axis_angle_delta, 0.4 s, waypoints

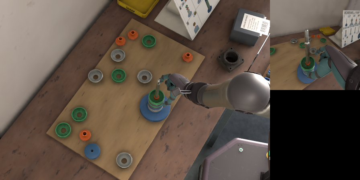R 524 -116 129, 46 19 -87, 38 -93 0, 52, tips 15 1 125, 15 92 125, 7 44 69, -10 40 61, -22 40 55. Camera 515 514 1500, 7 -41 -91, -98 -20 1

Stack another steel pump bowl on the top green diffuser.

position: 1.7 -7.2 -1.6; rotation: 0.01 0.00 1.00 10.0; gripper: 5.1; thumb: 0.0 0.1 0.0; index: 0.0 0.0 0.0; middle: 0.0 0.0 0.5; ring: 0.0 0.0 0.3; little: 0.1 -0.1 0.5
